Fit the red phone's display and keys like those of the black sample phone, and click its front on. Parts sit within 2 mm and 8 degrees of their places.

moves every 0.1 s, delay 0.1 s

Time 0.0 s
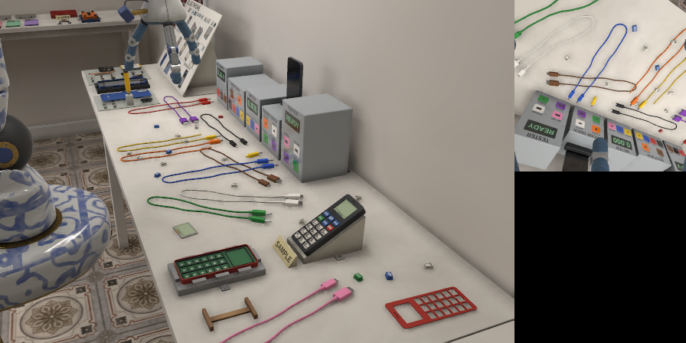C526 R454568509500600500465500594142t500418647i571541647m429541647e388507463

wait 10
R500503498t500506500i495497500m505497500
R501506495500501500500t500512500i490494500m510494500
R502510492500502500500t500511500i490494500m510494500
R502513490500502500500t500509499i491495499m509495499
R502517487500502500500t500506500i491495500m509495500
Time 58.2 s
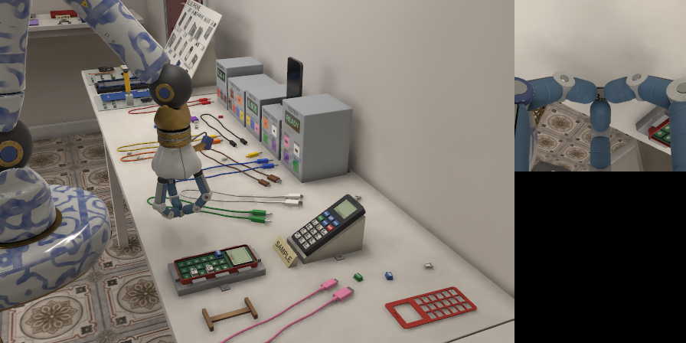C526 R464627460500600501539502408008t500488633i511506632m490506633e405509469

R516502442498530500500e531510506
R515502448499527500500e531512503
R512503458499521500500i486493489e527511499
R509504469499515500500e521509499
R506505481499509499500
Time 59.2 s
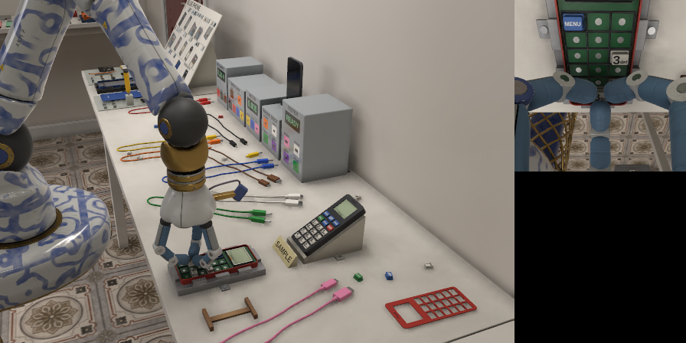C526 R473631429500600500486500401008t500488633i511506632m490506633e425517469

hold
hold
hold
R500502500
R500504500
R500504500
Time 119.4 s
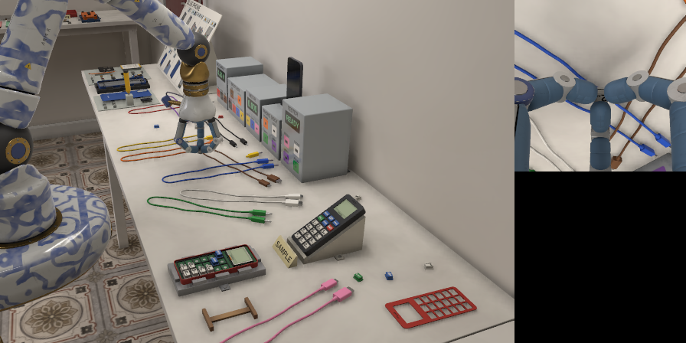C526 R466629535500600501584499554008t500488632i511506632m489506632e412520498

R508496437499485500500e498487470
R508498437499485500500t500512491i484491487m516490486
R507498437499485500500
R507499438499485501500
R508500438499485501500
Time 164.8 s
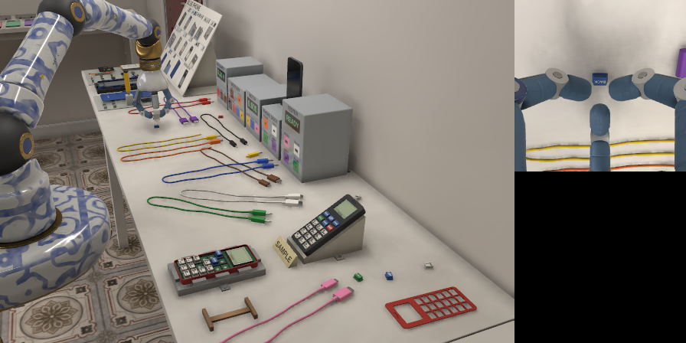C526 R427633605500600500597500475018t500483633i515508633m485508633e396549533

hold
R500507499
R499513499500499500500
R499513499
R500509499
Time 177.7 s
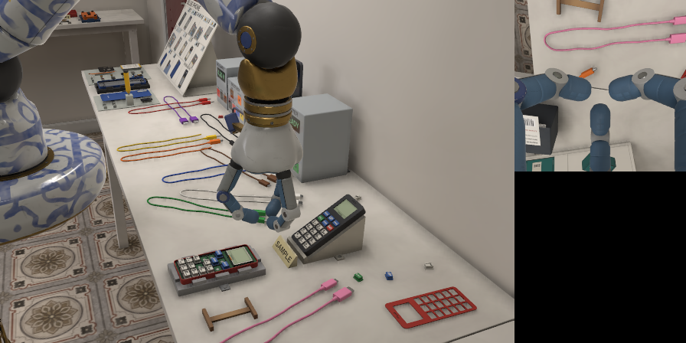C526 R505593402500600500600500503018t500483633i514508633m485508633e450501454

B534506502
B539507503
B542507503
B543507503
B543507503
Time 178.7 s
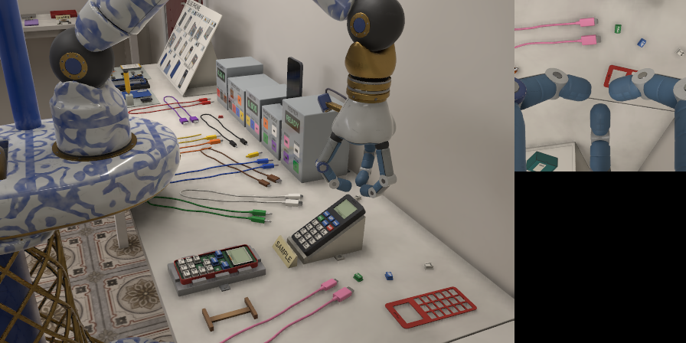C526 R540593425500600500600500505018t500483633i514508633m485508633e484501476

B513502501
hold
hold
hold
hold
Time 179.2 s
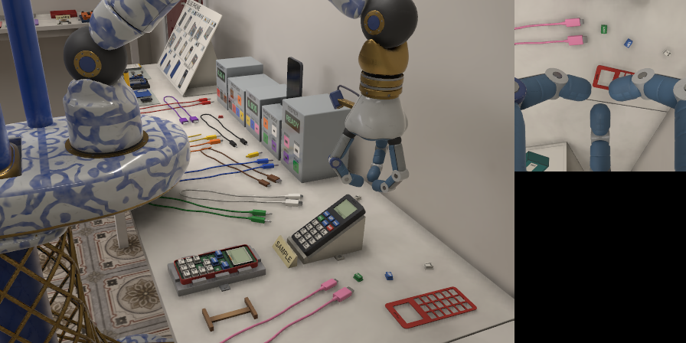C526 R544593427500600500600500505018t500483633i514508633m485508633e489501479

hold
hold
R500502500
R500512500
R500525500
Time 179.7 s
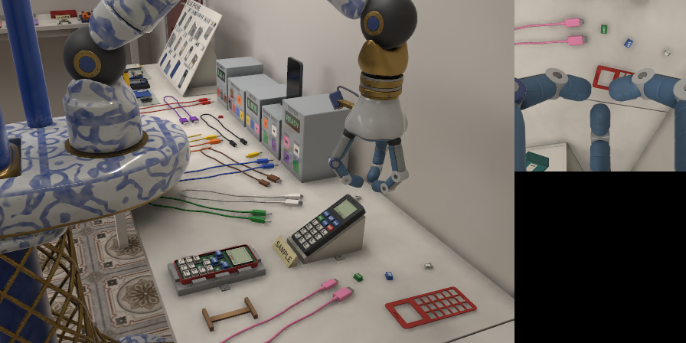C526 R544594427500600500600500505018t500483633i514508633m485508633e489502479

R500539500
R500549500
R500553500
R500551500
R500542500
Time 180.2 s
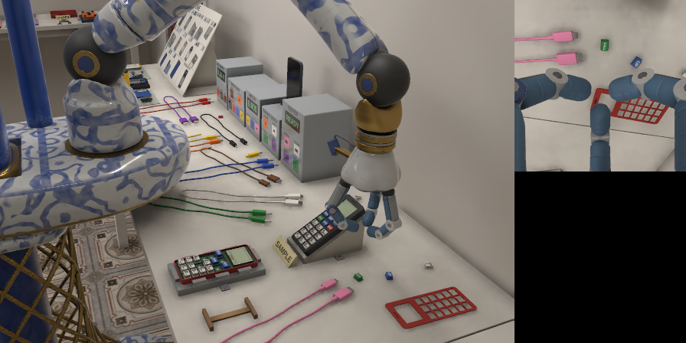C526 R544616427499600500600501505018t500483633i514508633m485508633e495510476

R500531500e510517498
R500521501
R500513500
R500507500
R500504500
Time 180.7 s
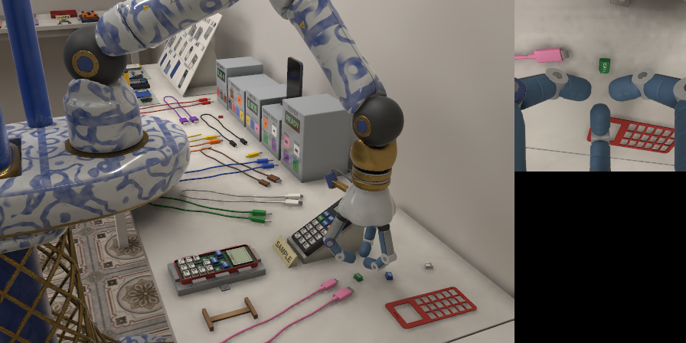C526 R545630428500600500600500505018t500483633i514508633m485508633e500518475

R500503500
hold
hold
R500500500
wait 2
R500503501500492500500
R500506503500483500500
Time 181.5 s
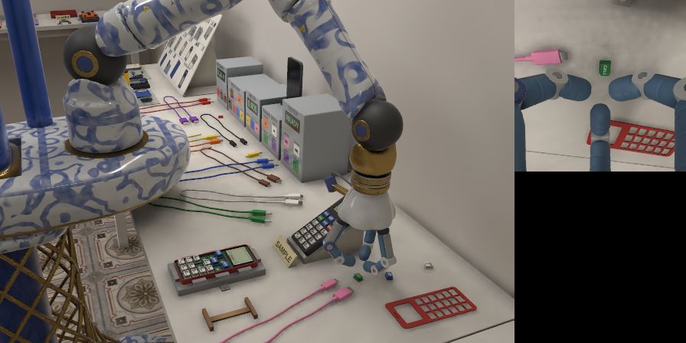C526 R545631427500600500600500505018t500483633i514508633m485508633e501519474

R501509504500476500500
R501510504500473500500
R501509503500476500500
R501508503500482500500
R500508502500490500500
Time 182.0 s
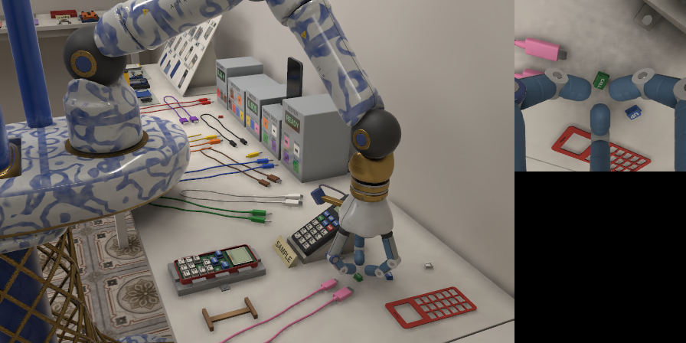C526 R545635429500600500590500543018t500483633i514508633m485508633e501520471

R500508500500496500500
R500506500
R500504500t500503500i498499500m502499500
Rt500505500i496497500m504498500
Rt500505500
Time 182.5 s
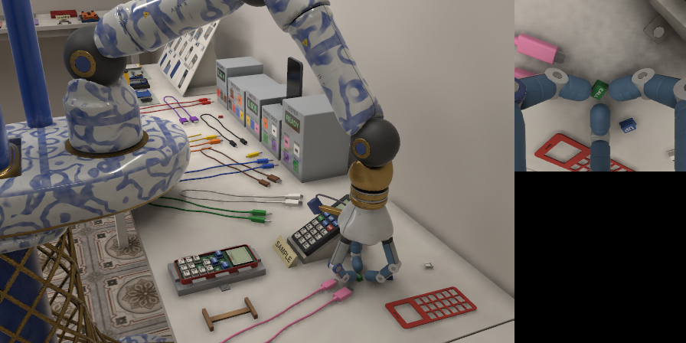C526 R545639429500600500586500551017t500483633i514508633m486508633e501521470

Rt500505500i496498500m504497500
Rt500505497i493496495m507496495
Rt500500499i499500499m501499499
Rt500503497i494497496m505497496
Rt500504497m506497496
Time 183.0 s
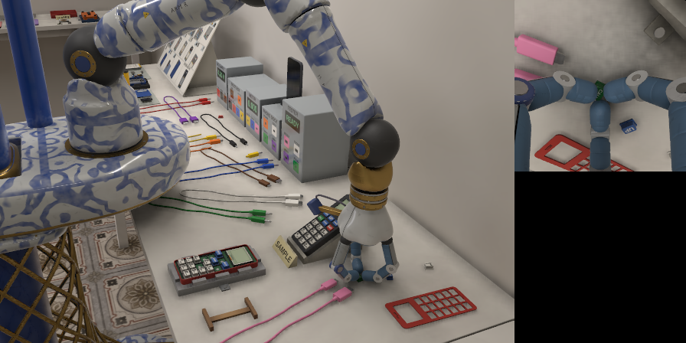C526 R545639429500600500586500551008t500488633i511506633m489506633e501521470

Ri493496495m507497495
Rt500505497m508496495
Ri492495494
R500499500t500506496i491495494m509495494
R498495500t500507496i490495493m510495493
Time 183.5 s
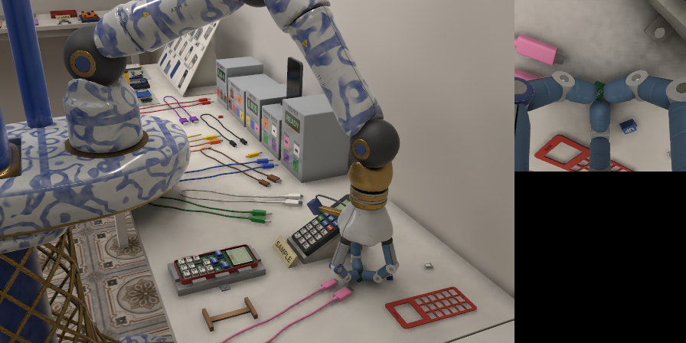C526 R545639429500600500586500551008t500488632i511506632m489506632e501521470

R494490499
R485484495500501500500t500508495i489494492m511494492
R474481492500502500500e487478500
R459480490500503500500t500509494i488493491m512493491e481471498
R447481491500504500500t500509493i487492490m513493490e476467496
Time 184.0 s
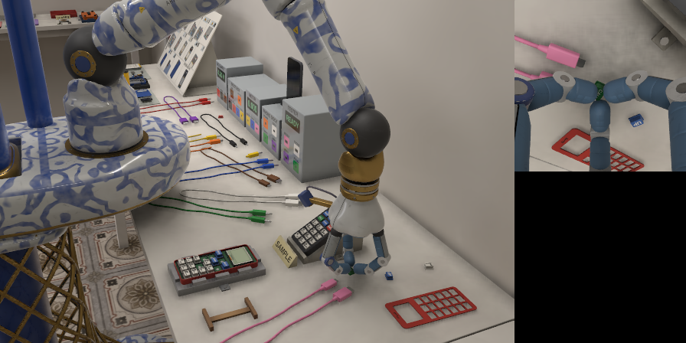C526 R539633428500600500587500549008t500488633i511506633m489506633e498515470

R440486496500504501500t500510493i486492489m514493489e474468495
R438492502501504501500e474471495
R437496507501504501500
R438498510500504501500i487492489
R441499515500504501500t500509493i487492490m513493490
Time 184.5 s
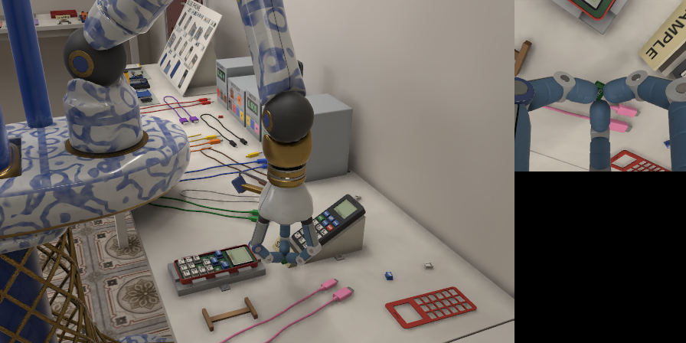C526 R509627427501600500590499543008t500488633i511506633m489506633e484499467

R445499520500504501500
R455500520500503501500
R468502517
R480504512501501501500
R489505508501501501500
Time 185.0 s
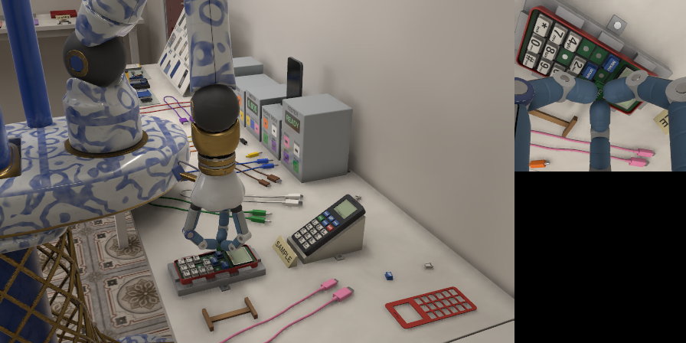C526 R484627435501600499592499538008t500488633i511506633m489506633e471490464

R494505504
R497504502
R499503500
hold
hold
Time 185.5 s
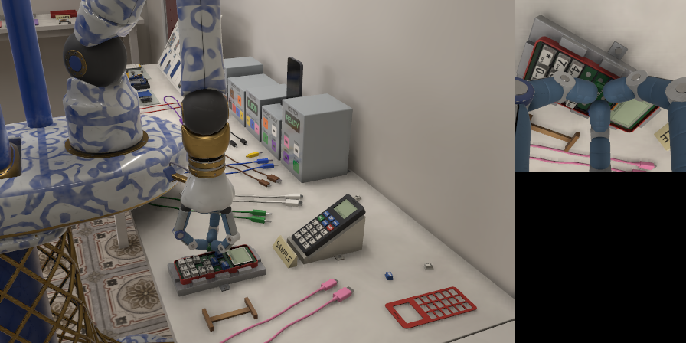C526 R481629438500600500593500538008t500488633i511506633m489506633e471490461

hold
R502505500
R503509500500501500500
R502509500
R501505500
R500502500
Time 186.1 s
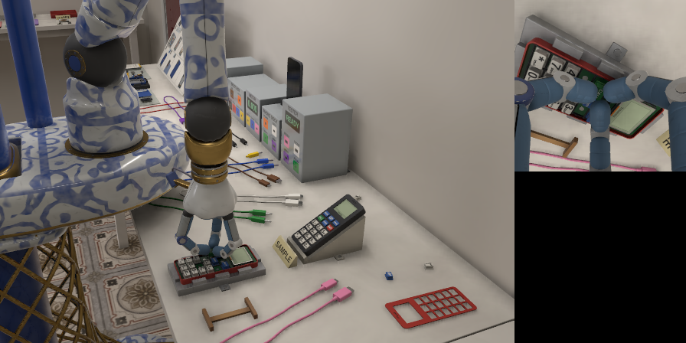C526 R481632438500600500593500537008t500488633i511506633m489506633e472492459

R500501500
R500501500
hold
hold
hold
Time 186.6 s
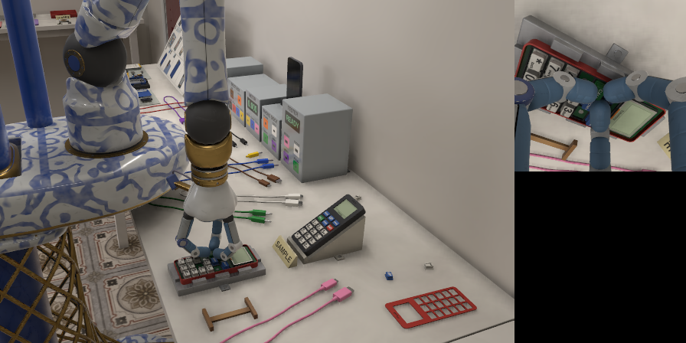C526 R482633437500600500593500537008t500488633i511506633m489506633e473493458

Rt500505497i494496496m507497496
Rt500501500i499500500m501500500
Rt500499500i501500500m499500500
Rt500498500i502501500m498501500
Rt500497500i503501500m497501500
Rt500495500i504502500m497502500
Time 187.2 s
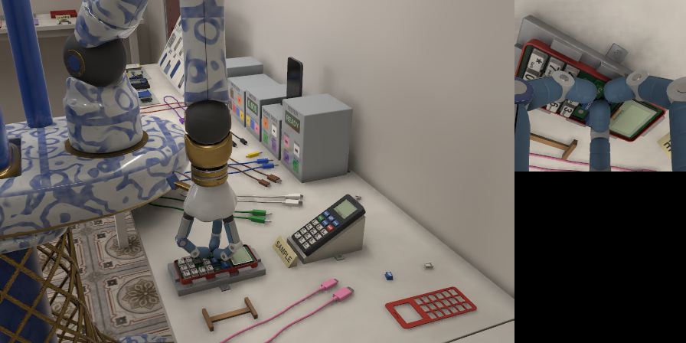C526 R482633437500600500593500537010t500487633i512506633m488507633e473493458

Ri503502500
hold
Rm499501500
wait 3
R505494499
R511489499
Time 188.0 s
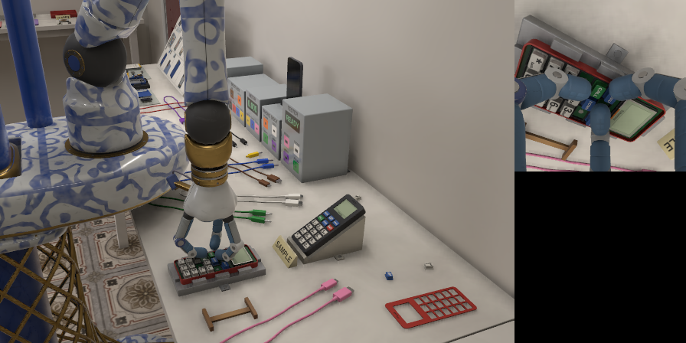C526 R482633437500600500593500537018t500483633i515508633m485509633e473493458

R526488497
R540490495
R553493491e524512524
R560495487499499500500e527518519
R562497485e527522512
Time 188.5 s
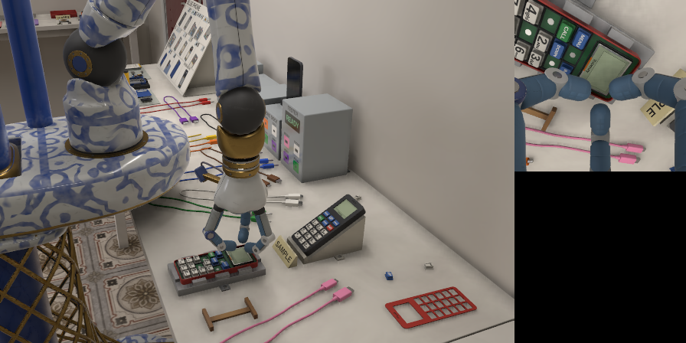C526 R497628435500600501593500537018t500483633i515508633m485509633e479494469

R563499483500499499500e527525505
R563500483
R563501485
R563502489
R562503495
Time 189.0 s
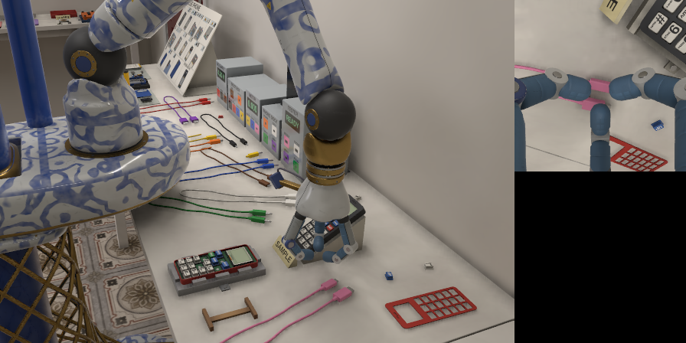C526 R530627427499600500592501538018t500483633i515508633m485509633e493508472

R555504502
R544505507500499498500
R531505507
R520504505
R511504503
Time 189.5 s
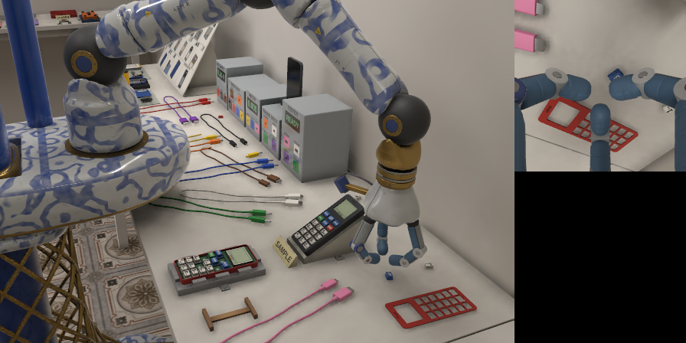C526 R555629428499600500592500539018t500483633i515508633m485509633e502523472

R505503501
R502503500
hold
hold
hold
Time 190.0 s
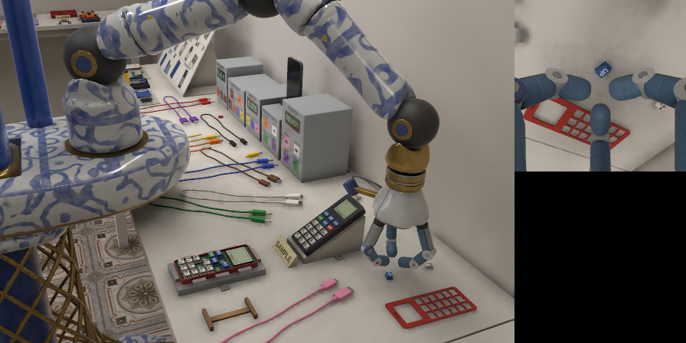C526 R559631429500600500592500539018t500483633i515508633m485509633e504526471

R500496501500492500500
R499493501500484500500
R499492501500480500500e497494501
R499493501500479500500
R499500502500477501500
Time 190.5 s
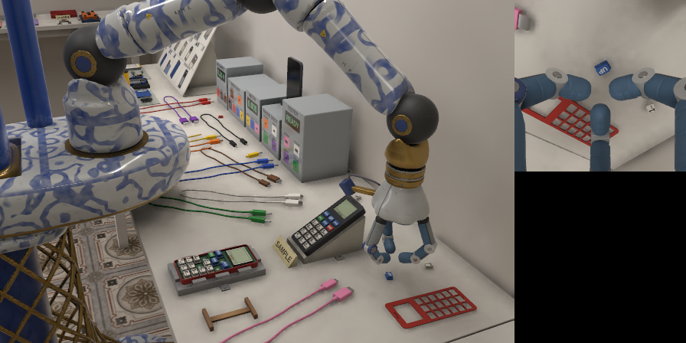C526 R558629429501600500586499552018t500483633i515508633m485509633e503524471

R498507501500476501500
R499510501500477500500
R499510501500480500500
R499507500500486500500
R500504500500491500500
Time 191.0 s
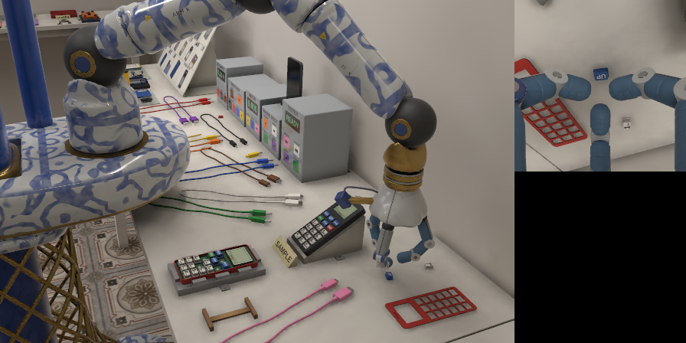C526 R558631430500600500555500584018t500483633i515508633m485509633e502524469

R500502500500494500500
R500501501500497500500
R500501501500498500500
hold
hold
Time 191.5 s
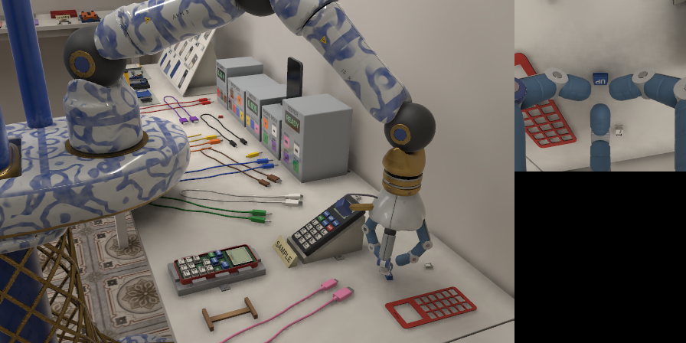C526 R558633430500600500546500589018t500483633i515508633m485509633e502525468

hold
R500507500
R500514500
R500514499
R499510499
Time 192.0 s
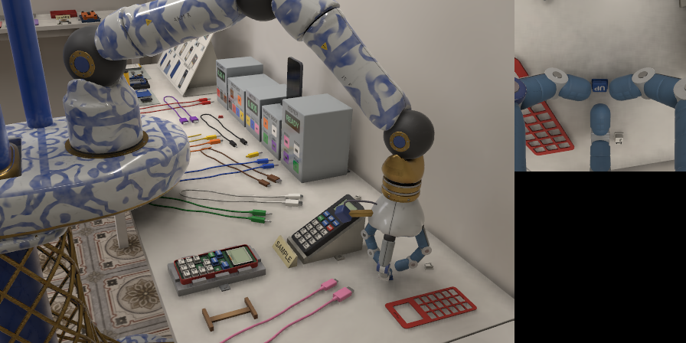C526 R558636430500600500545500589018t500483633i515508633m485509633e503527467

R499506500
R500503500
R500501500
hold
R500500500t500503500i497499500m503498500
Rt500505500i495497500m505497500
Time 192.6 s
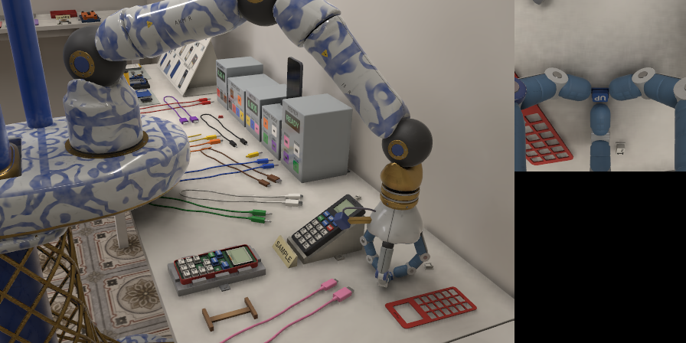C526 R558639430500600500546500589018t500483633i515508633m485509633e504528467

Rt500505500
Rt500505500i496498500m504498500
Rt500503498i495497496m505497496
hold
Rm505497496
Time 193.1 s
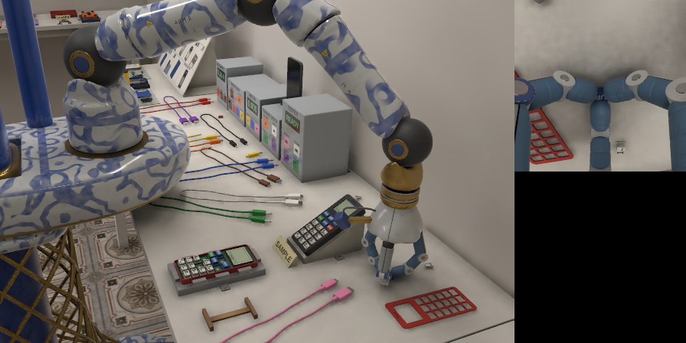C526 R558639430500600500546500589008t500488633i511506633m489506633e504528467

Rt500503497i495498496
Rt500504497i494497496m506497496
Rt500505497i493497496
Ri493497495m508496495
R500499500t500506496i492496494m508496494
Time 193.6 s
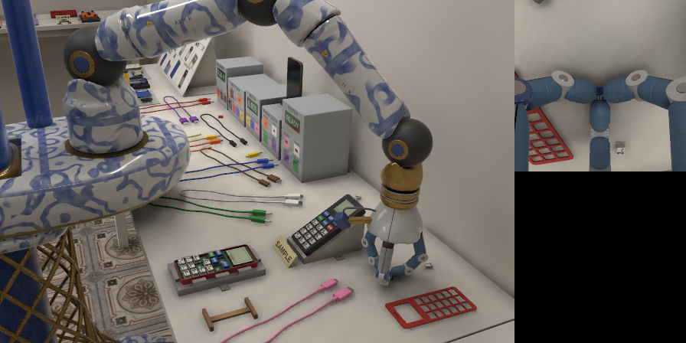C526 R558639430500600500546500589009t500487632i511506632m489506632e504528467

R498495499i491496494m509495494
R495491498500499500500t500507495i490495493m510495493
R486486495500498500500
R476483492500497500500t500508495i489495492m511494492
R462481489500495500500
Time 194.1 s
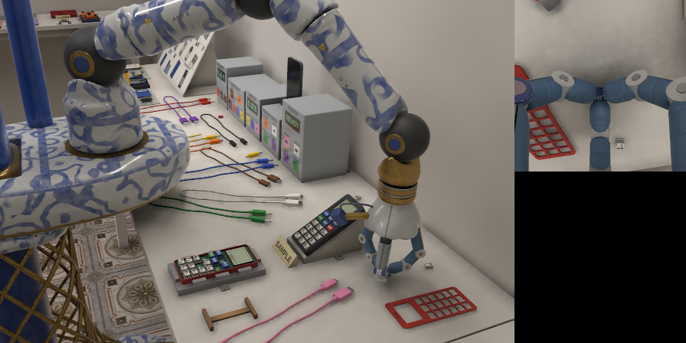C526 R555636429500600500544500590008t500488632i511506632m489506632e502525467

R452481488500493501500t500509494i488494491m512493491e478464495
R444485491500492501500t500509493i487493490m513493489e476465495
R441490496500492501500e474467495
R439495500500493501500t500510492i486492489m514492488e473470493
R439498503501493501500i485492488m515492488e473474492
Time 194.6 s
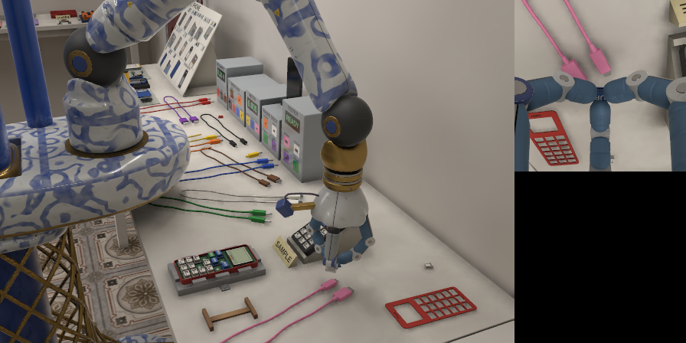C526 R530628424501600500533500594008t500488632i511506632m489506633e490506464

R439499506501492501500t500511492m516491487
R440500509500492501500
R444501513500493501500
R450502517500494501500
R461504516501495501500
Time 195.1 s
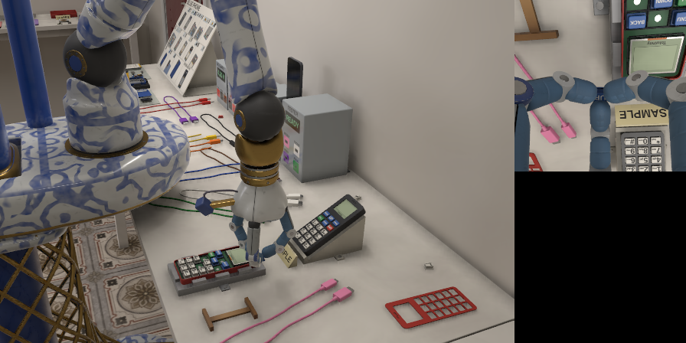C526 R499627428501600500521500598008t500488632i511506632m490506633e475494459

R472505513501496501500
R483506508m515492488
R490506505500499501500
R495505503
R499503501
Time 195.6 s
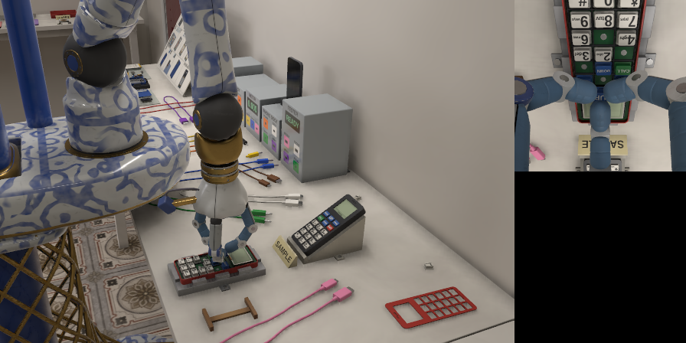C526 R486630434500600500515500599008t500488632i511506632m490506633e470491456

R500502500
hold
R500501499
hold
hold
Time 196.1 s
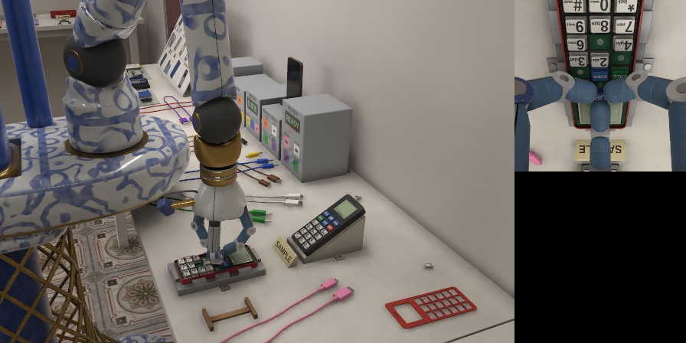C526 R485631434500600500515500599008t500488632i511506632m490506633e470492455

hold
R500501500t500510492i486493489
R500503500
R499504500500499500500
R499503501
hold
